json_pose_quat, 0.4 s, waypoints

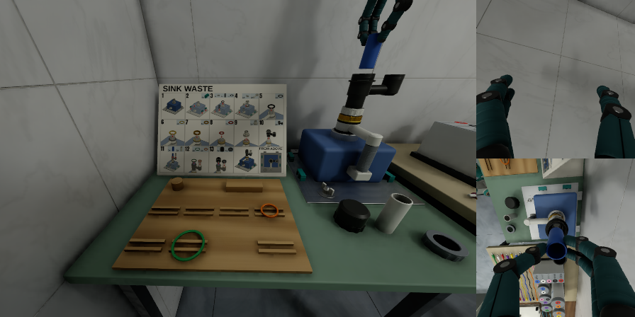R 455 -548 361, -2 -3 -100, 88 -48 0, 23, tips 0 -21 145, 12 19 146, -12 20 146. L 357 34 901, 91 40 -10, 0 -22 -97, 126, tips 0 75 145, 12 -74 147, -12 -74 147. Base. Head -27 29. Camera 186 -42 285, 78 -40 -48, -46 -89 0
{"right": {"position": [0.455, -0.548, 0.361], "rotation": [0.006, 0.861, 0.509, -0.015], "gripper": 0.023, "thumb": [0.000, -0.021, 0.145], "index": [0.012, 0.019, 0.146], "middle": [-0.012, 0.020, 0.146]}, "left": {"position": [0.357, 0.034, 0.901], "rotation": [0.522, -0.657, 0.340, -0.424], "gripper": 0.126, "thumb": [0.000, 0.075, 0.145], "index": [0.012, -0.074, 0.147], "middle": [-0.012, -0.074, 0.147]}, "base": [0.000, 0.000, 0.000], "head": [-0.474, 0.498]}

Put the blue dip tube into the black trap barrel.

{"right": {"position": [0.455, -0.548, 0.351], "gripper": 0.009, "thumb": [0.000, -0.009, 0.141], "index": [0.012, 0.010, 0.143], "middle": [-0.012, 0.010, 0.143]}, "left": {"position": [0.358, 0.035, 0.901]}}
